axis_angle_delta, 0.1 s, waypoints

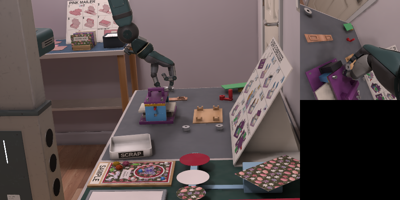R 146 -493 96, -21 -10 -97, 45 -89 -1, 13, tips 15 25 125, 15 63 126, 6 44 74. Base. Camera -1553 -800 591, 93 20 -30, 19 -98 -8

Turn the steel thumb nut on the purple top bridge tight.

position: 0.0 0.1 0.0; rotation: 0.22 -0.54 -0.81 12.2; gripper: 0.0; thumb: 0.2 1.7 -0.4; index: 0.2 -1.2 -0.4; middle: 0.0 0.0 -0.3
base: 0.0 0.0 0.0
